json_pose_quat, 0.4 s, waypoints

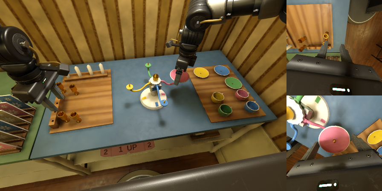R 554 -262 919, 0 0 -100, 82 -57 0, 104. L 411 234 1011, 0 0 -100, -97 24 0, 38. Base. Camera 123 -12 1378, 59 -9 -80, -16 -99 0
{"right": {"position": [0.554, -0.262, 0.919], "rotation": [0.000, -0.886, -0.463, 0.000], "gripper": 0.104}, "left": {"position": [0.411, 0.234, 1.011], "rotation": [0.000, 0.617, -0.787, 0.000], "gripper": 0.038}, "base": [0.000, 0.000, 0.000]}

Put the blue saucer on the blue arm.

{"right": {"position": [0.559, -0.273, 0.956], "rotation": [-0.005, -0.896, -0.443, -0.006]}}
